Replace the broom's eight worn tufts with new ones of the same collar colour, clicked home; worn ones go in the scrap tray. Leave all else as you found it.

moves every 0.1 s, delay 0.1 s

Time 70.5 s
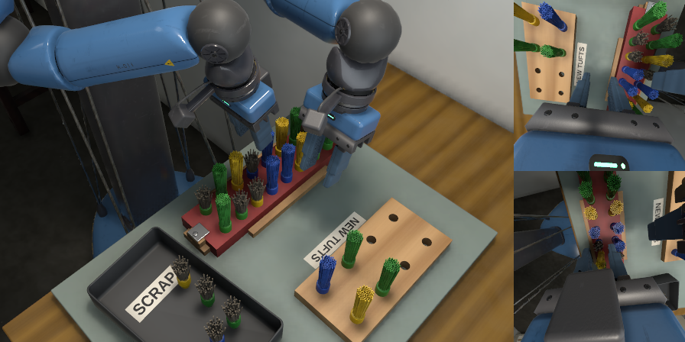C552 R499653389517597517570500429033e412613392 L523654371482597483430500571035e502612452

R501503503
hold
hold
hold
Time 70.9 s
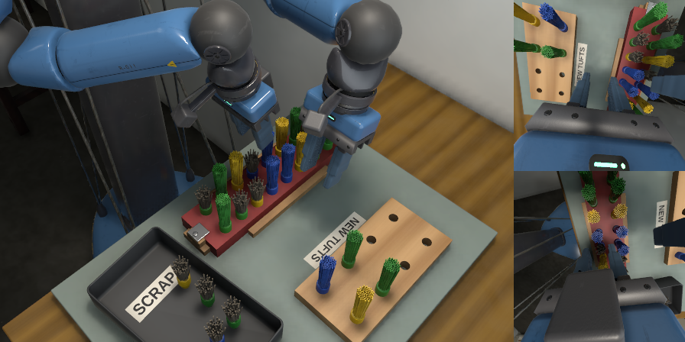C552 R500654390517597517570500429033e412613392 L523654370482597483430500571035e502612452

R500503500 L500504500
R500507499 L500510500
R500513499 L500518500
R500519500 L500526500
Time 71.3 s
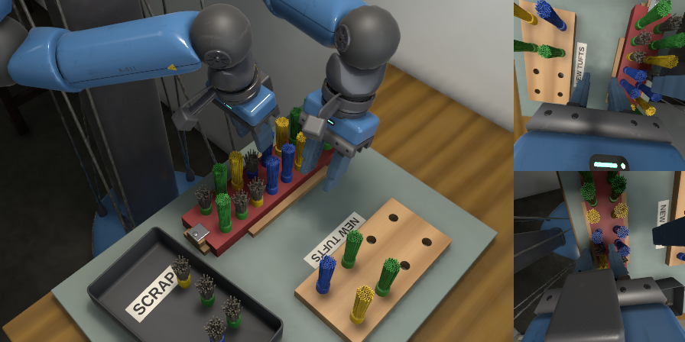C552 R500658390517597517570500429033e412613392 L523660370482597483430500571035e502612453

R500525500 L500535500
R500528500 L500540500
R500525500 L500536500
R500519500 L500530500
